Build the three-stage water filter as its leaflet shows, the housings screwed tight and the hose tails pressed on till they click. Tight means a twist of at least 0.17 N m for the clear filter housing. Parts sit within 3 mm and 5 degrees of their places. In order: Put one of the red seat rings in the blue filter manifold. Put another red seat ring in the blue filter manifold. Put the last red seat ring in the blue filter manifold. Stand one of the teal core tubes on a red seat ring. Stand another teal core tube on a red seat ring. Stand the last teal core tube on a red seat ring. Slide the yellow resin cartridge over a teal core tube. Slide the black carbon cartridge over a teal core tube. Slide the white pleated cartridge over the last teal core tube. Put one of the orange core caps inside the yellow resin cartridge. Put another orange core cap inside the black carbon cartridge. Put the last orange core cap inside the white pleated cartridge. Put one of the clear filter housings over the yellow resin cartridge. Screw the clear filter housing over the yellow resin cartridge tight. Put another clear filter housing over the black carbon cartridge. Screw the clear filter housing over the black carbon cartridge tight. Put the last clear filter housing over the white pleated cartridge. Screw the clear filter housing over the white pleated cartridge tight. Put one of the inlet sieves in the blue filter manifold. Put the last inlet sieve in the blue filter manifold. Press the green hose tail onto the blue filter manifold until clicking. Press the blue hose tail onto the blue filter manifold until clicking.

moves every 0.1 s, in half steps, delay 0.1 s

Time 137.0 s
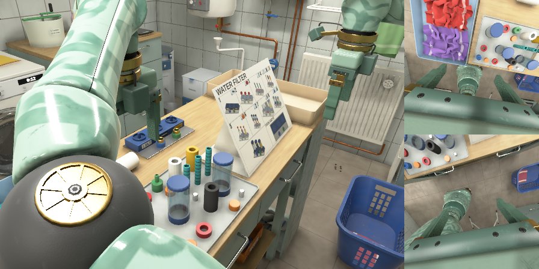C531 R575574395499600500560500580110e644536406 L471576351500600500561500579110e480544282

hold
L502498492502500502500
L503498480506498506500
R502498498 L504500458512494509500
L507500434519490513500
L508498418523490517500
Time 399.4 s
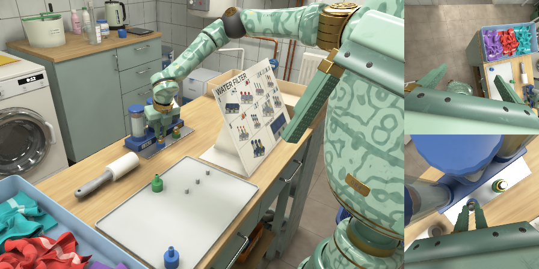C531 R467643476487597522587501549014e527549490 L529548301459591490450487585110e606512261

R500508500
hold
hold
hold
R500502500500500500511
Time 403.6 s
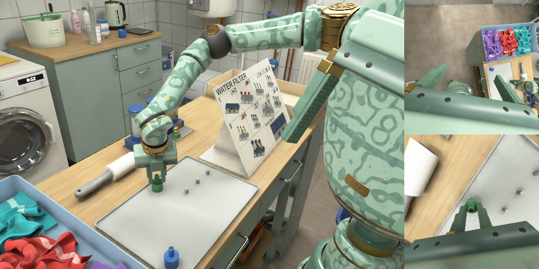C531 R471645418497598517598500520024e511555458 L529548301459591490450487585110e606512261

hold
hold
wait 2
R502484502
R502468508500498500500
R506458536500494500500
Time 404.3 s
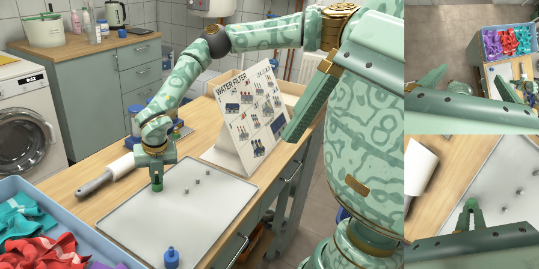C531 R471643418497598517598500520011e511553460 L529548301459591490450487585110e606512261

R511460568500488500500
R516468593500484498500
R519478605500482498500
R519482607500480498500
R519482609500480498500
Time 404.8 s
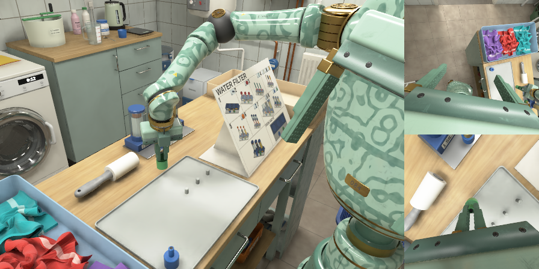C531 R474634442494599516594500534011e520547481 L529548301459591490450487585110e606512261

R517482607500480498500
R517482609500480500500
R519484607500482500500
R519482609500482500500
R517482605502482498500
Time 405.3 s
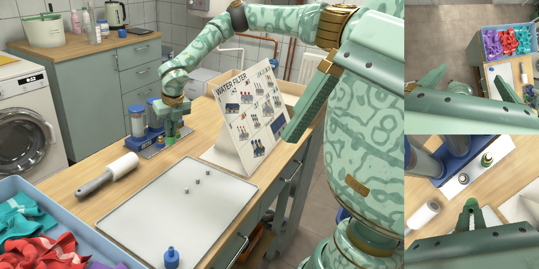C531 R479630470491599514586501551011e536544500 L529548301459591490450487585110e606512261

R515484605502480498500
R504494602500482500500
R494506592500486500500
R485516567502492500500
R482518537
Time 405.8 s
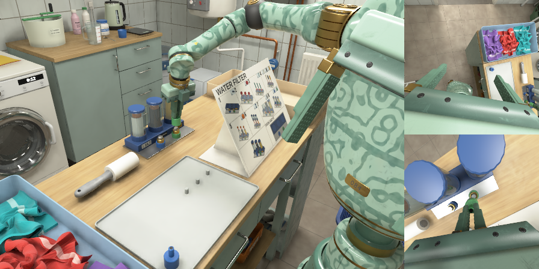C531 R479630494490599513578500562011e546544506 L529548301459591490450487585110e606512261

R487512515
hold
hold
hold
hold
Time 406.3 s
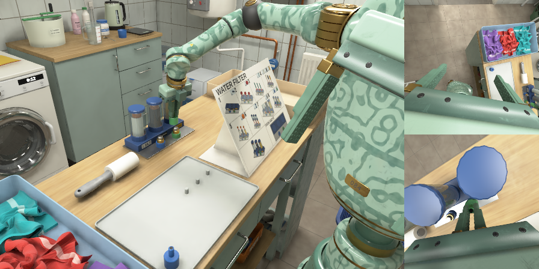C531 R477632496489598514578500562011e545544506 L529548301459591490450487585110e606512261

hold
hold
hold
R508502490498500502500
R515506481498500504500
R515512483
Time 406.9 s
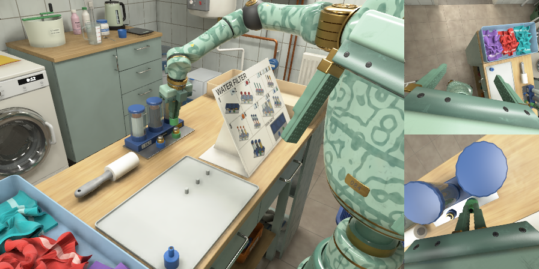C531 R478632494488598513578501562011e546544506 L529548301459591490450487585110e606512261

R510520490500498502500
R504524494
R500520498
R500516500
R500514500
